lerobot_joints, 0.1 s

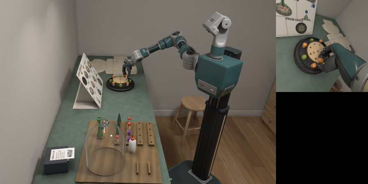R joints 78 126 -104 103 51 -55 84, 158 -698 117, 0 1 -100, 5 -100 -1, 17, tips 15 29 124, 24 61 126, 6 61 126, -10 42 57, -22 41 52. Torso joints 713. Base. Camera 1236 729 965, -57 -67 -49, -78 62 6
{"j1.pos": 78.1, "j2.pos": 125.8, "j3.pos": -103.6, "j4.pos": 102.6, "j5.pos": 51.4, "j6.pos": -54.5, "j7.pos": 83.7, "grip.pos": 18, "thumb_x.pos": 15.1, "thumb_y.pos": 29.1, "thumb_z.pos": 124.2, "index_x.pos": 23.9, "index_y.pos": 60.7, "index_z.pos": 125.9, "middle_x.pos": 6.3, "middle_y.pos": 61.3, "middle_z.pos": 125.6, "ring_x.pos": -10.1, "ring_y.pos": 42.3, "ring_z.pos": 56.9, "little_x.pos": -22.1, "little_y.pos": 40.9, "little_z.pos": 51.9, "t1.pos": 712.6, "forward.pos": 0.0, "left.pos": 0.0, "turn_left.pos": 0.0}

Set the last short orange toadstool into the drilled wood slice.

{"j1.pos": 78.4, "j2.pos": 125.9, "j3.pos": -105.5, "j4.pos": 91.7, "j5.pos": 56.3, "j6.pos": -48.1, "j7.pos": 75.9, "grip.pos": 3, "thumb_x.pos": 16.4, "thumb_y.pos": 37.4, "thumb_z.pos": 122.2, "index_x.pos": 22.9, "index_y.pos": 55.8, "index_z.pos": 124.5, "middle_x.pos": 6.2, "middle_y.pos": 58.1, "middle_z.pos": 124.3, "ring_x.pos": -10.2, "ring_y.pos": 42.5, "ring_z.pos": 57.0, "little_x.pos": -21.8, "little_y.pos": 40.9, "little_z.pos": 52.5, "t1.pos": 709.4, "forward.pos": 0.0, "left.pos": 0.0, "turn_left.pos": 0.0}
